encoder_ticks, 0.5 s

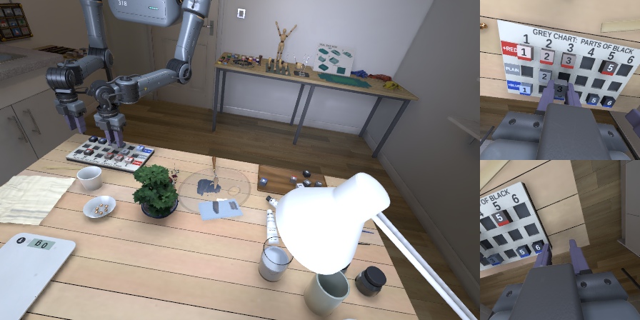R joints 0 0 -10 97 -6 -97 26, 430 -167 72, 1 0 -100, -17 -98 0, 37. L joints 16 -8 -22 75 -23 -93 44, 475 21 66, 0 1 -100, -5 -100 -1, 24. Torso joints 521. Base. Camera 1201 537 616, -80 0 -59, -10 99 13
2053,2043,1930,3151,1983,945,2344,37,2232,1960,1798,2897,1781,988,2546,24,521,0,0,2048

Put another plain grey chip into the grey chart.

2049,2044,1943,3156,1998,945,2359,37,2253,1961,1783,2835,1794,1037,2548,0,521,0,0,2048
